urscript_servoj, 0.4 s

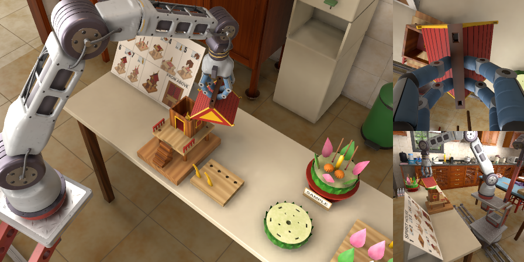R joints 35 31 81 1 68 43, 773 -349 1111, 1 1 -100, 21 -98 -1, 10, tips 18 -14 145, 18 12 145, -18 13 145, -18 -12 145. Torso joints 445. Base. Camera -48 -718 1997, 56 30 -77, 48 -88 1
servoj([0.6060, 0.5387, 1.4198, 0.0101, 1.1823, 0.7479])
rq_move(235)
set_thumb([0.018, -0.014, 0.145])
set_index([0.018, 0.012, 0.145])
set_middle([-0.018, 0.013, 0.145])
set_ring([-0.018, -0.012, 0.145])
set_torso([0.445])
set_base([0.000, 0.000, 0.0000])

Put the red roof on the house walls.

servoj([0.5210, 0.4337, 1.5870, 0.0171, 1.1154, 1.1165])
rq_move(255)
set_thumb([0.019, 0.004, 0.136])
set_index([0.018, -0.014, 0.131])
set_middle([-0.018, -0.013, 0.131])
set_ring([-0.018, 0.015, 0.130])
